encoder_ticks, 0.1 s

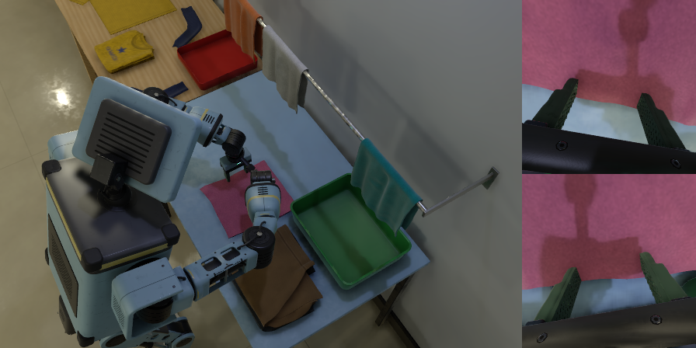R joints 93 0 -102 60 82 -72 -27, 522 20 43, 1 0 -100, 100 0 1, 70. L joints 94 35 -101 83 79 -68 -39, 523 212 40, 1 0 -100, -100 1 -1, 70. Torso joints 466. Base. Camera 45 -789 1730, 28 47 -84, 86 -51 -1
3112,2051,883,2735,2976,1232,1744,70,3115,2442,893,2993,2948,1269,1607,70,466,0,0,2048

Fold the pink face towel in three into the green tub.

3105,2063,859,2751,2966,1265,1758,70,3098,2442,887,2996,2919,1295,1622,70,466,0,0,2048
